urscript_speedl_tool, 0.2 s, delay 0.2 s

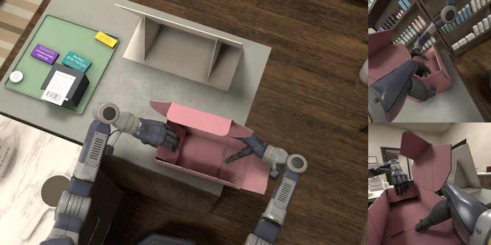R 140 1168 340, -86 51 2, -30 -53 79, 96, tips 20 -11 124, 23 101 125, 4 107 126, -13 107 122, -28 105 102. L -68 1160 330, 29 95 -7, -92 30 25, 42, tips 15 -29 123, 21 -86 126, 4 -84 125, -12 -92 122, -27 -84 109. Base. Camera 2096, 0 94 34, 100 0 0

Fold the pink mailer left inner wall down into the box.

speedl(in_tool([0.000, 0.000, 0.000, 0.00, 0.00, 0.00]), a=5) # right
rq_move(0) # right
set_thumb([0.000, 0.000, 0.000]) # right
set_index([0.000, 0.000, 0.000]) # right
set_middle([0.000, 0.000, 0.000]) # right
set_ring([0.000, 0.000, 0.000]) # right
set_little([0.000, 0.000, 0.000]) # right
speedl(in_tool([0.003, -0.001, 0.000, 0.34, 0.01, 0.03]), a=5) # left
rq_move(182) # left
set_thumb([0.004, -0.018, -0.003]) # left
set_index([0.000, 0.011, 0.000]) # left
set_middle([0.000, 0.000, 0.000]) # left
set_ring([0.000, 0.000, 0.000]) # left
set_little([0.000, 0.000, 0.000]) # left
set_base([0.000, 0.000, 0.00])
